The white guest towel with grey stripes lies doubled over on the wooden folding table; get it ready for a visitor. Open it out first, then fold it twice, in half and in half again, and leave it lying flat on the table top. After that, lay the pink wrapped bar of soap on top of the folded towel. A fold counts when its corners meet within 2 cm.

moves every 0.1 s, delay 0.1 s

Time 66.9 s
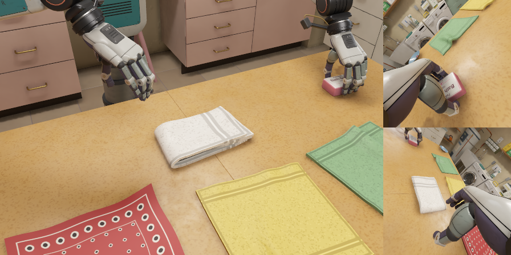C539 R465604415500600500593500463075t515502622i521592622m504592623r487593619l472593603e364574437 L600637468500600500465500593058t515491622i521417623m504418623r487417620l472413605e566579568

Lt500496500m500505500r500505500l500503501
Lt500496500i500504500m500505500r500505500
Lt500501500i500505500m500499500r500505500l500504501
Lt500499500i500501500m500501500r500501500l500505501
Lt500484498i500505500m500504499r500501500l500507502
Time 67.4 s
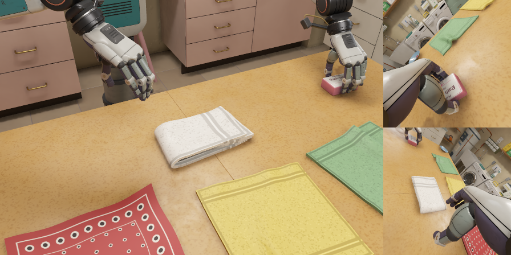C539 R465604415500600500593500463075t515502622i521592622m504592623r487593619l472593603e364574437 L600637468500600500465500593054t516491622i521422623m504421623r487422620l472416606e566578568

Lt501470493i500512498m500509498r500503499l500508502
Lt502461488i499519497m500511497r500505499
Lt502464489i499520497m500512497r500506499l500502500
L500497500t501463489i500522497m501514497l501503500
L500494500t501463488
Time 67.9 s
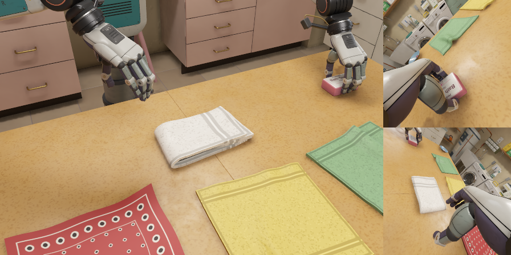C539 R466604415500600500593500463075t515502622i521592622m504592623r487593619l472593603e364574437 L600637468500600500465500594050t517486622i520421623m503422623r487422619l472423607e566578568

L500486501t500463488l501502500
R500499500 L500478500
R500499500 L500473501
L500472502
R500500501 L500478501
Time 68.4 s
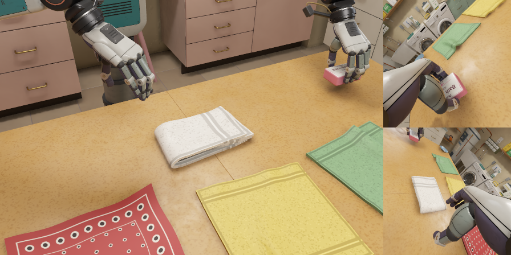C539 R465604415500600500593500463075t515502622i521592622m504592623r487593619l472593603e364574437 L600627468500600500464500593050t517487623i521422623m504422623r487422619l473423607e566577569

L500490500
hold
L499499499
R499499500
R496499499500502500500 L493498497t499462487m500512497r501505500l500503501
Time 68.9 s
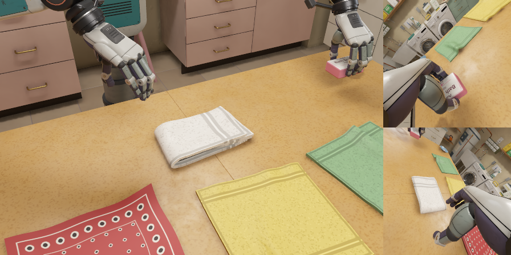C539 R466604415500600500593500463075t515502622i521592622m504592623r487593619l472593603e364574437 L600623468500600500464500593050t517487623i521422623m504422623r487422619l473423607e566576569

R490498498500504500500 L483497491500499500500
R483498497500505500500 L472496485500498500500
R478498495500507500500e482496507 L464495481t499463487r501506499l501501500e501495490
R477498495500508500500 L458495479500498500500l501502500
R476497495500508500500 L455495477500498500500
